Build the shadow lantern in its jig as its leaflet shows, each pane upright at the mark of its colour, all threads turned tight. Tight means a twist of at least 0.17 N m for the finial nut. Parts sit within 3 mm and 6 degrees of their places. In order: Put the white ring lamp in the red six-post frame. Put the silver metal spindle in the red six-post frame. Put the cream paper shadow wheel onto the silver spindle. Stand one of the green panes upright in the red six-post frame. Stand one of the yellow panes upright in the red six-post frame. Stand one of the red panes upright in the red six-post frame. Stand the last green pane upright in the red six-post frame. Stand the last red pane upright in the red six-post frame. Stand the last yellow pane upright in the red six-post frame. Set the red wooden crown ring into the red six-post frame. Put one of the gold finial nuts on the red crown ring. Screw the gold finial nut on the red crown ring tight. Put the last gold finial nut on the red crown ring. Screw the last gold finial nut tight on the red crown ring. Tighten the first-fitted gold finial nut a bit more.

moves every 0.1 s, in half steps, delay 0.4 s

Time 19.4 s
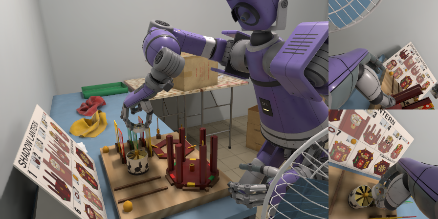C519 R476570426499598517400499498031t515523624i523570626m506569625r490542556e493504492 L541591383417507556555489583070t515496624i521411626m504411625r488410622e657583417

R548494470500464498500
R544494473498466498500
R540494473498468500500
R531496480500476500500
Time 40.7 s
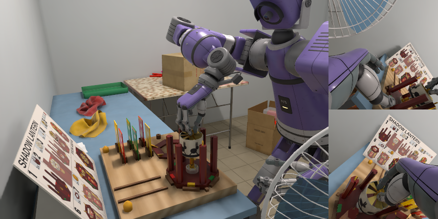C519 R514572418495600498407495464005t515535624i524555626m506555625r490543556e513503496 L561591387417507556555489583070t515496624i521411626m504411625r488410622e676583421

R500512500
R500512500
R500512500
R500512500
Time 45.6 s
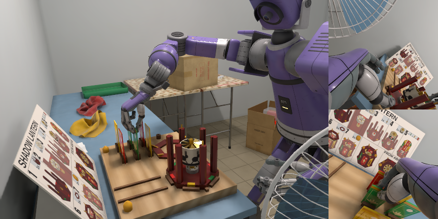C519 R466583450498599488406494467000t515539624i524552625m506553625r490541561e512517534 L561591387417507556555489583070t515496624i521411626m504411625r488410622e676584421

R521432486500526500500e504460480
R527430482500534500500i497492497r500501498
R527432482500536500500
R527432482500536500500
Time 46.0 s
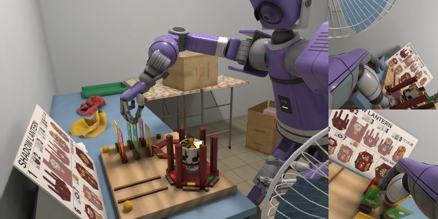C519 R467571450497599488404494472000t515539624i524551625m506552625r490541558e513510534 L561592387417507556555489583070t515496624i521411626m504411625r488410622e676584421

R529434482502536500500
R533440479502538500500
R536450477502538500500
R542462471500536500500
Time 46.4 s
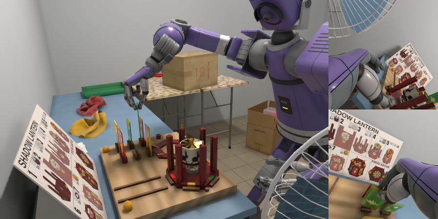C519 R472559447495599489401494492000t515539624i523552625m506552625r490542556e514504529 L561591387417507556555489583070t515496624i521411626m504411625r488410622e677584421

R550472468500536500500e513464433
R555482464500536498500
R559488461502536500500
R561496461502536500500
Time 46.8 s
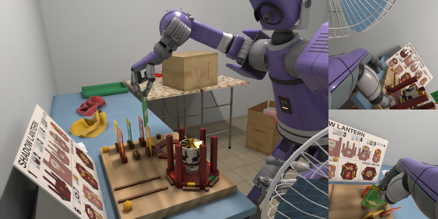C519 R478547443492599491402494519000t515539624i523552625m506552625r490542556e515495519 L561591387417507556555489583070t515496624i521411626m504411625r488410622e677584421

R563496459500536500500
R559496463500534500500
R552496468500530500500
R534504477502520498500
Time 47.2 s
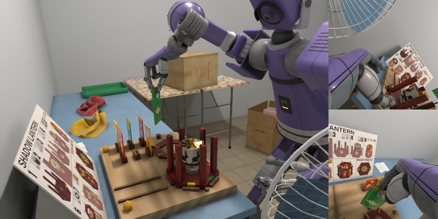C519 R490544435490599493410494543000t515539624i523552625m506552625r490542556e518489505 L561591387417507556555489583070t515496624i521411626m504411625r488410622e676583421

R517510487500510498500
hold
hold
R500500500
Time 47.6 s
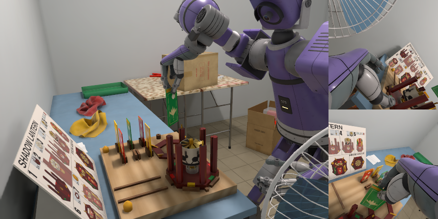C519 R501543428488599495422494563000t515539624i523552625m506552625r490542556e522488490 L561591387417507556555489583070t515496624i521411626m504411625r488410622e676584421

hold
R500502500
R500508502500500504500
R500514502500500506500
R500520500
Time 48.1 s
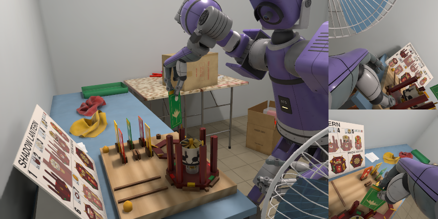C519 R503544427489599495424495565000t515539624i523552625m506552625r490542556e522488487 L561591387417507556555489583070t515496624i521411626m504411625r488410622e676583421

R500520500
R500514500
hold
hold
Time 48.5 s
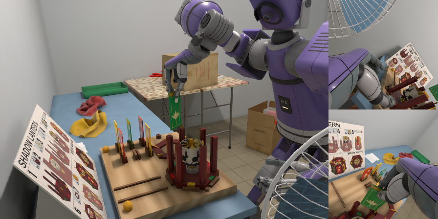C519 R503547427486599496424492564000t515539624i523552625m506552625r490542556e522489486 L561591387417507556555489583070t515496624i521411626m504411625r488410622e676583421

hold
R500500500498498500500
R500502498
R500504498
R500510498
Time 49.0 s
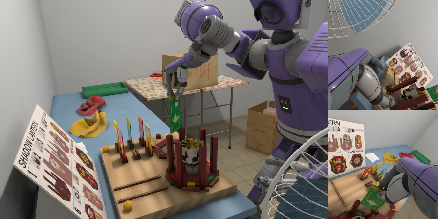C519 R503548427486599496424492565000t515539624i523552625m506552625r490542556e522490486 L561591387417507556555489583070t515496624i521411626m504411625r488410622e676583421

R500512500
R500512500
R500500500
hold
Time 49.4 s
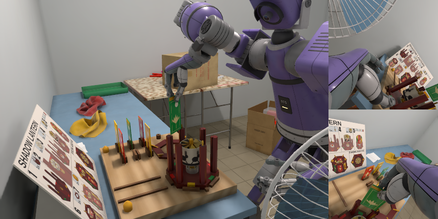C519 R503549427486599495423493564000t515539624i523552625m506552625r490542556e522490486 L561591387417507556555489583070t515496624i521411626m504411625r488410622e676583421

R498500500
hold
hold
hold
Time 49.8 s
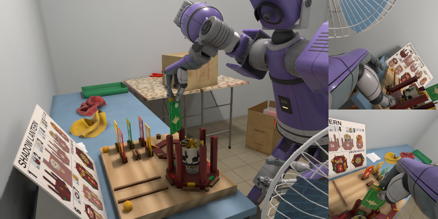C519 R503549427486599495423493564000t515539624i523552625m506552625r490542556e521491486 L561592387417507556555489583070t515496624i521411626m504411625r488410622e676584421

R500492500
R500486500
R500490500
R500502500
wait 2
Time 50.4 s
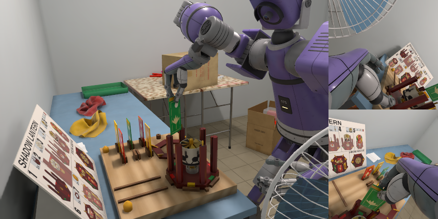C519 R502549427487599495423493564000t515539624i523552625m506552625r490542556e521490486 L561591387417507556555489583070t515496624i521411626m504411625r488410622e676584421

hold
R502500502502500502500
hold
R500502500502500502500
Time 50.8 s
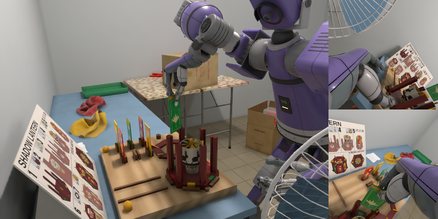C519 R502548427486599495423493564000t515539624i523552625m506552625r490542556e522490486 L561591387417507556555489583070t515496624i521411626m504411625r488410622e676583421

R500504500t501515495i498490496m500494497r500501500
hold
hold
hold
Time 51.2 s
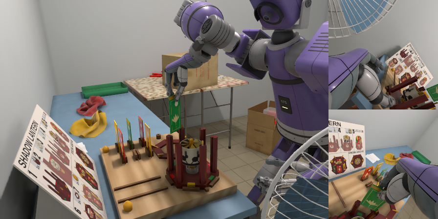C519 R503548427486599496424492564000t515539624i523552625m506552625r490542556e522490486 L561591387417507556555489583070t515496624i521411626m504411625r488410622e676583421

R500496500498502498500
R498496502498506496500
hold
R500502500
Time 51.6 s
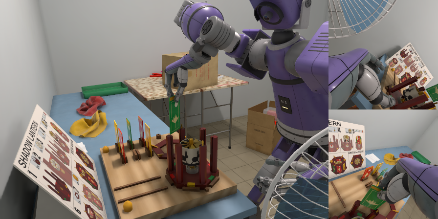C519 R503549427485599496424491564000t515539624i523551625m507552625r490543556e522490486 L561591387417507556555489583070t515496624i521411626m504411625r488410622e676583421

hold
hold
hold
R500500500500502500500
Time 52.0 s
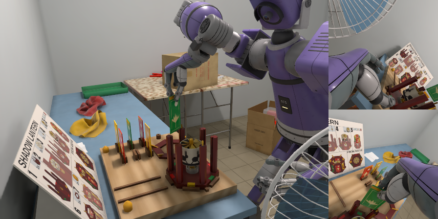C519 R502548428487599495425493566000t515539624i523551625m507552625r490543556e522490486 L561591387417507556555489583070t515496624i521411626m504411625r488410622e676583421

R500502500500504500500
R500504500
R500508500
R500512500
R500512500
R500508500
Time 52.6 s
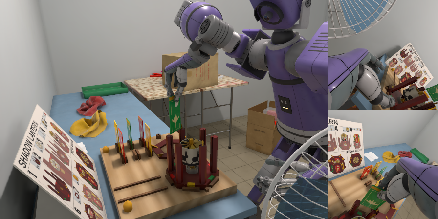C519 R503549427487599496426493567000t515539624i523551625m507552625r490543556e522491485 L561591387417507556555489583070t515496624i521411626m504411625r488410622e676583421

hold
hold
hold
R500516500
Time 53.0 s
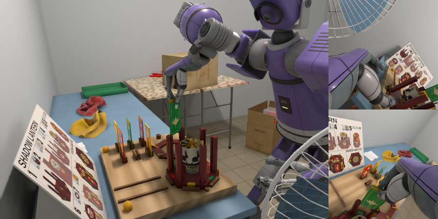C519 R503551428487599496426493567000t515539624i523551625m507552625r490543556e521492485 L561591387417507556555489583070t515496624i521411626m504411625r488410622e676583421

R500534500
R500554500
R500566500
R500580500
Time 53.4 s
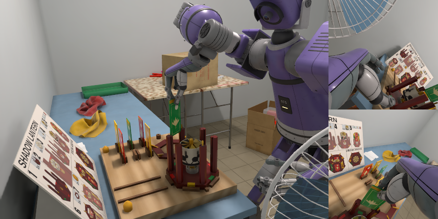C519 R503551428487599496426493567000t515539624i523551625m507552625r490543556e521492485 L561591387417507556555489583070t515496624i521411626m504411625r488410622e676583421

R500584500t502515494i498492496
R500574500
R500562500
R500542500
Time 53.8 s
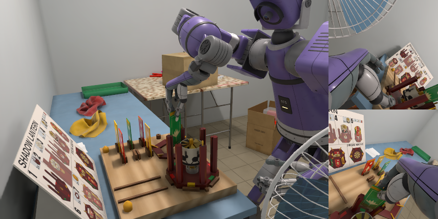C519 R503563427487599496426493567000t515539624i523551625m507552625r490543556e519497484 L561591387417507556555489583070t515496624i521411626m504411625r488410622e676583421

R500526500t502511496i499493497m499495497
R500512500t501504499i500498499m500498499
Rt500499500i500501500m500501500
Rm500501500
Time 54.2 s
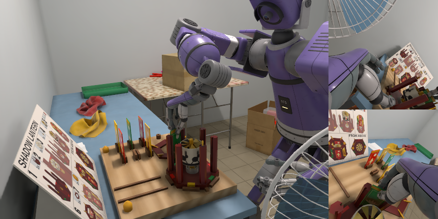C519 R503578427487599496426493567000t515539624i523551625m507552625r490543556e517506481 L561591387417507556555489583070t515496624i521411626m504411625r488410622e676583421

Rt500498500i500502500m500502500
Rt500498500i500502500m500502500
Rt500494500i500507500m500507500r500499502
Rt500495500i500507500m500507500r500499505
Rt500498500r500497506
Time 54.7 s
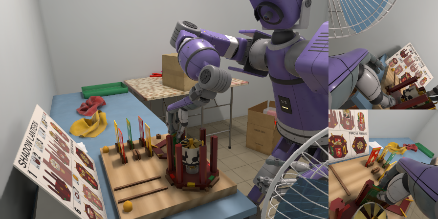C519 R503580427487599496426493567002t515537624i524553625m507554625r490543556e517507480 L561591387417507556555489583070t515496624i521411626m504411625r488410622e676583421

Ri500503500r500498506
Rr500499505
hold
Rt500499500r500500502
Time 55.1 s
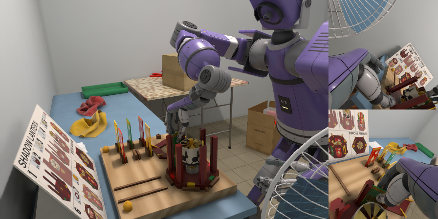C519 R503580427487599496426493567014t515532624i524560625m507561625r490542559e516507480 L561591387417507556555489583070t515496624i521411626m504411625r488410622e676583421

hold
hold
R500482500
R498464500
R496450504502496498500
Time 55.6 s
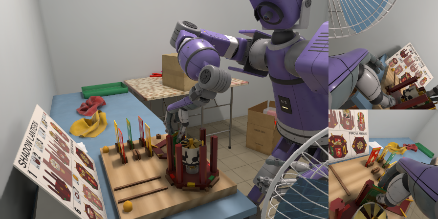C519 R502580427487599496426493567015t515532624i524562625m507562625r490540566e517507480 L561591387417507556555489583070t515496624i521411626m504411625r488410622e676583421

R493452509506490498500
R483468517512480497500
R476488524516472497500
R472500528518468497500e496484530
R470502530520466497500
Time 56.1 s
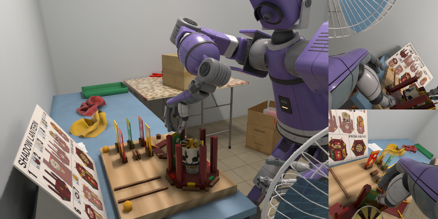C519 R502574428487599496426493567016t515531624i524562625m507562625r490540566e517504482 L561591387417507556555489583070t515496624i521411626m504411625r488410622e676583421

R472500528520466497500
R472502528518466497500
R472502528518466497500
R474502528518466497500
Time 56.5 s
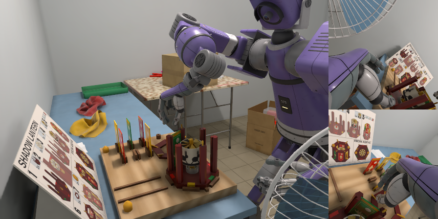C519 R498570432489599504415489552016t515531624i524562625m507562625r490540566e516500487 L561591387417507556555489583070t515496624i521411626m504411625r488410622e676584421

R472502528518466497500
R472504528520466497500
R474508528520468497500
R476512526518468497500
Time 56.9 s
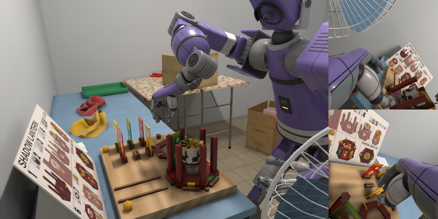C519 R491570439489598516404486525016t515531624i524562625m507562625r490540566e515497496 L561591387417507556555489583070t515496624i521411626m504411625r488410622e676584421

R476516526518468497500
R478520524518466497500
R478522524518466497500
R480524524518468497500
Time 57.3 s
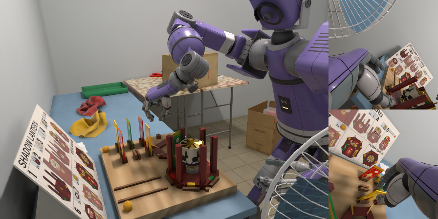C519 R486571445487596526401486502016t515531624i524562625m507562625r490540566e515497501 L561591387417507556555489583070t515496624i521411626m504411625r488410622e676584421

R484530521516472497500e492518525
R485536517514476497500t500502500i500498500m499497500e488530525
R491536509508486497500t500504500i500496500m499495500e487534515
R496532502t500504500m500495500e492522501
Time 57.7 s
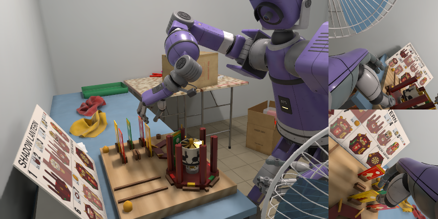C519 R481575450482592534403490477016t515531624i524562625m507562625r490540566e514498507 L561591387417507556555489583070t515496624i521411626m504411625r488410622e676584421

R500520500t500504500i500496500m500495500e496512496
Rt500504500i500496500m500495500
R500500500t500504500i500496500m500495500
Rt500504500i500495500m500496500
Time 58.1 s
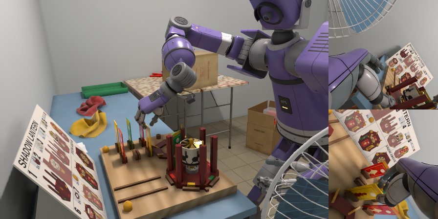C519 R478581454478589540408495460012t515533624i524560625m506559625r490540566e512503511 L561591387417507556555489583070t515496624i521411626m504411625r488410622e676584421

Rt500499500i500495500m500500499
Rt500506498i499499499m500497498
Rt501513495i498497498m499494497r500500497
Rt502518493i498495497m499492496
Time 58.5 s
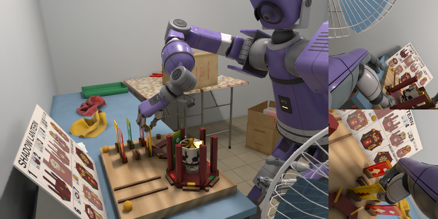C519 R478584454478589540408495460001t515538624i524554625m506553626r490540566e511504511 L561591387417507556555489583070t515496624i521411626m504411625r488410622e676583421

R500498500i498494497r500500497
R500484500i499493497m500491496r500500497
R500466500500498500500
R502448498r500500497
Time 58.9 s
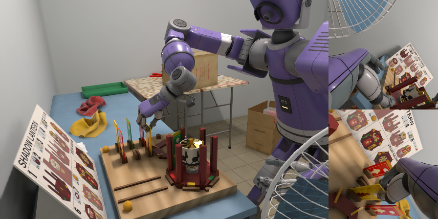C519 R478584454478589540408495461000t515539624i524553625m506553625r490540565e511504511 L561591387417507556555489583070t515496624i521411626m504411625r488410622e676583421

R506438494500496500500
R514432479500484500500i498494498r500501497
R524432468500474500500
R531430460500466500500
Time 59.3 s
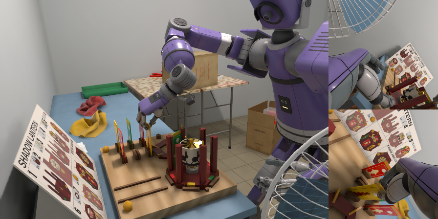C519 R478579454478589539409495460000t516539624i524553625m507552625r490540561e512501513 L561591387417507556555489583070t515496624i521411626m504411625r488410622e676583421

R535430455500464500500t501515494r500501499
R536432451500464500500
R536438449500464500500
R540446445500462498500r500501499e506490500
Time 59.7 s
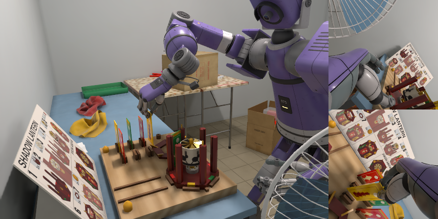C519 R481566449473589536414495448000t516540624i524554625m507552625r490541557e515494515 L561591387417507556555489583070t515496624i521411626m504411625r488410622e676583421

R544452443500462498500e502498494
R545458438500464500500
R547464434500464500500
R547470432500464500500
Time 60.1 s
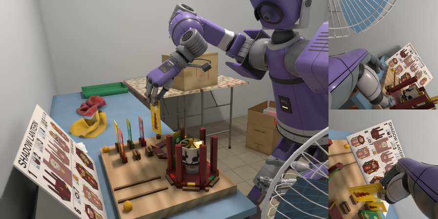C519 R489552439464589528431495428000t516540624i524554625m507552625r490542557e518489516 L561591387417507556555489583070t515496624i521411626m504411625r488410622e676583421

R549478432500462498500
R551488430498462500500
R549498432498464500500
R545504434498466500500
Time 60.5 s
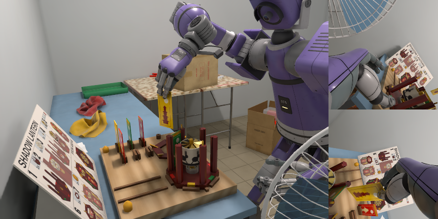C519 R497545427459589520449495414000t516540624i524554625m507552625r490543556e518488513 L561591387417507556555489583070t515496624i521411626m504411625r488410622e676584421

R542508441500470498500
R529512460500480498500
R515514481500490500500e499504488
R506512494e500500496
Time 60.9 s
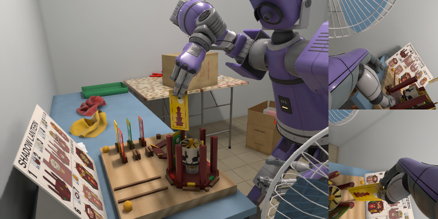C519 R507542413455589508473495404000t516540624i524554625m507552625r490543556e519488505 L561591387417507556555489583070t515496624i521411626m504411625r488410622e676584421

R502504500498498500500e500500500
Re500500504
Rt500514495m498491495
hold
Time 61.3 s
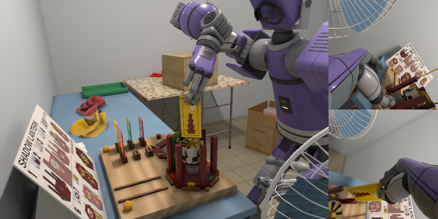C519 R513544404455589502488496401000t516540624i524554625m507552625r490543556e518490499 L561591387417507556555489583070t515496624i521411626m504411625r488410622e676583421

R500500498500498500500
R498504498502494502500
R498506498502488502500
R498508498502486504500
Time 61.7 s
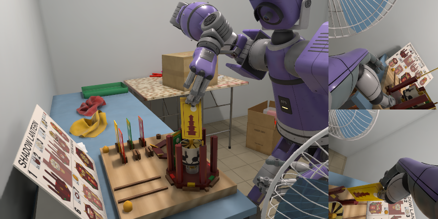C519 R513544404455589501489495401000t516539624i523554625m506551625r490543556e518490499 L561591387417507556555489583070t515496624i521411626m504411625r488410622e677584421

R498508500500486504500
R498514500500490502500
R498516500
R500512500
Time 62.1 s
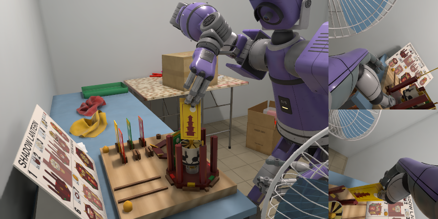C519 R513545403454589499494496400000t515539624i523553625m505551625r490543556e518491500 L561591387417507556555489583070t515496624i521411626m504411625r488410622e677584421

hold
R500502500
hold
hold
